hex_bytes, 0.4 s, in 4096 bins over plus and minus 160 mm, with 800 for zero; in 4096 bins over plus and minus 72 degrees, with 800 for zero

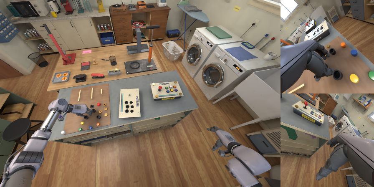R 459 661 81, 0 100 0, 20 0 98, 96, tips 15 -12 123, 26 105 124, 5 106 125, -16 106 122, -40 102 103. L -455 769 278, 0 100 0, -97 0 -24, 41, tips 15 -19 124, 23 -75 125, 5 -75 125, -11 -40 66, -27 -37 59. Base. Head 11 57. Camera 855, 0 84 54, 100 0 0

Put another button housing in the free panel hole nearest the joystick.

8008008008008008000008008008008008008008008008008008008008008008007DC95C8838027FE81A934800800800800800800800800800800800800800800800800800800800800
